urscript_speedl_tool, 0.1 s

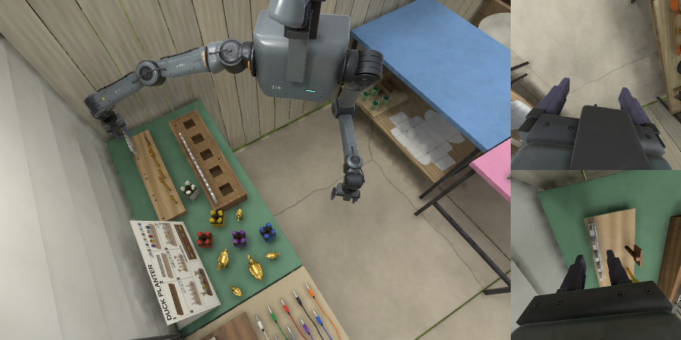R -754 1180 843, 0 100 0, 87 0 49, 40. L 357 1354 534, 0 100 0, -98 0 19, 94. Base. Camera 2117, -5 89 46, 100 6 0

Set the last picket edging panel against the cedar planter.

speedl(in_tool([-0.020, 0.000, 0.113, 0.00, 0.00, 0.00]), a=5) # right
rq_move(147) # right
speedl(in_tool([0.000, 0.000, 0.000, 0.00, 0.00, 0.00]), a=5) # left
rq_move(0) # left
set_base([0.000, 0.000, 0.00])
